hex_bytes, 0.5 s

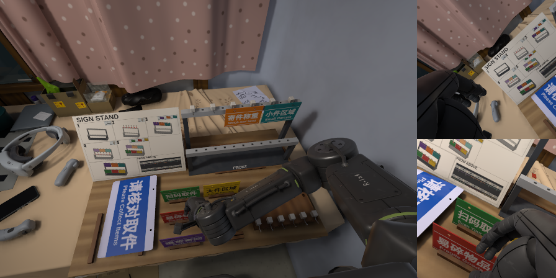R -60 614 193, -31 94 -17, -14 13 98, 20, tips 12 23 105, 20 55 105, 6 56 105, -8 34 55, -18 32 50. L -411 240 81, 0 100 0, 14 0 -99, 81, tips 13 10 103, 18 -89 104, 3 -90 105, -11 -90 102, -24 -88 86. Base. Head -8 50. Camera 821, 0 77 64, 100 0 0

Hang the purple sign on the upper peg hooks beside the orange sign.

81C736A89806817804BFB8008008008008008008008008008008008008008008008008057FF800800800000800800800800800800800800800800800800800800800800800800800800
